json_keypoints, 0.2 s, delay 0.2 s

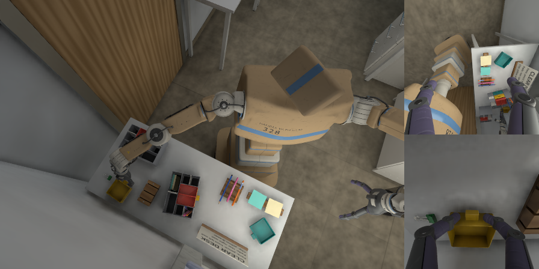R 317 -765 31, 27 -15 -95, 49 87 1, 41, tips 0 -29 146, 0 29 147. L 370 211 384, -9 -27 -96, 90 -43 3, 126, tips 0 75 146, 0 -74 147. Base. Camera 440 -344 1316, -30 -2 -95, -6 100 0
{"right": {"points": [283.9, -747.4, 145.0, 301.8, -791.8, 30.8, 331.6, -738.1, 31.1], "thumb": [0.0, -29.2, 146.0], "index": [0.0, 28.9, 146.6]}, "left": {"points": [381.6, 243.2, 498.8, 436.2, 179.8, 386.0, 304.4, 242.5, 381.4], "thumb": [0.0, 74.6, 146.0], "index": [0.0, -74.0, 146.6]}, "base": [0.0, 0.0, 0.000]}

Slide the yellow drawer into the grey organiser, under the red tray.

{"right": {"points": [285.1, -747.9, 139.3, 302.9, -792.8, 25.2, 332.9, -738.9, 25.4], "thumb": [0.0, -29.1, 145.9], "index": [0.0, 28.5, 146.4]}, "left": {"points": [381.1, 243.5, 498.9, 435.8, 180.1, 386.1, 303.9, 242.8, 381.5]}, "base": [0.0, -0.1, 0.000]}
